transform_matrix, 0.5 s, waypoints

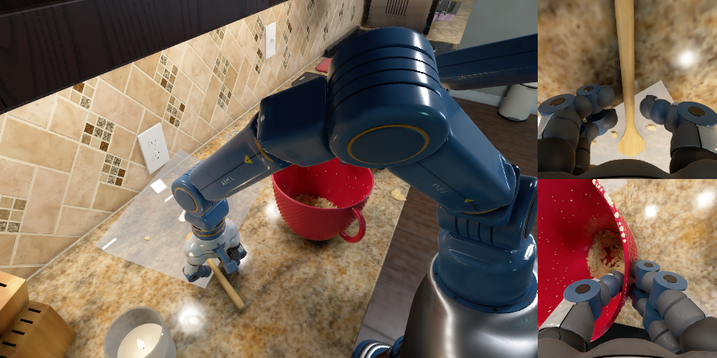R 166 430 1058, -31 41 -86, 92 -9 -38, 1, tips 0 -13 116, 15 11 120, -15 11 120. L -176 576 941, 0 0 -100, -92 38 0, 24, tips 0 24 108, 15 -22 110, -16 -22 110. Camera -435 306 1491, 65 37 -66, 50 -86 1
right matrix: 0.235 0.920 -0.314 0.166 0.909 -0.094 0.406 0.430 0.344 -0.380 -0.858 1.058; gripper: 0.001; thumb: 0.000 -0.013 0.116; index: 0.015 0.011 0.120; middle: -0.015 0.011 0.120
left matrix: -0.380 -0.925 0.000 -0.176 -0.925 0.380 -0.004 0.576 0.004 -0.001 -1.000 0.941; gripper: 0.024; thumb: 0.000 0.024 0.108; index: 0.015 -0.022 0.110; middle: -0.016 -0.022 0.110

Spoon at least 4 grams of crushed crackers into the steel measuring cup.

right matrix: 0.234 0.920 -0.316 0.166 0.909 -0.092 0.406 0.430 0.344 -0.382 -0.858 1.058; gripper: 0.000; thumb: 0.000 -0.007 0.113; index: 0.015 0.007 0.118; middle: -0.015 0.009 0.119
left matrix: -0.379 -0.925 -0.001 -0.176 -0.925 0.379 -0.002 0.577 0.002 0.000 -1.000 0.930; gripper: 0.025; thumb: 0.000 0.025 0.108; index: 0.015 -0.023 0.110; middle: -0.016 -0.023 0.110
